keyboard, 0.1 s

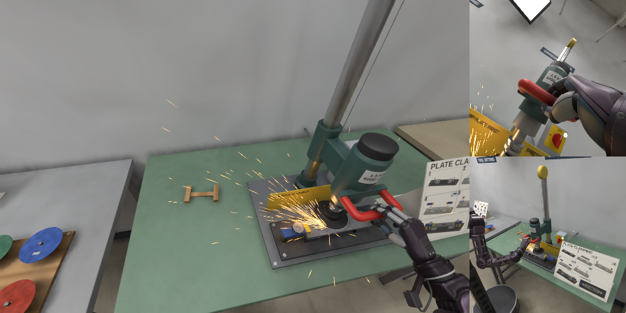R 364 446 244, -35 42 84, -8 -90 42, 9, tips 14 40 100, 21 63 106, 5 58 106, -9 36 47, -18 35 42. Base. Camera 669, 0 69 73, 100 0 0

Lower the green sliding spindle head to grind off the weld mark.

> x9
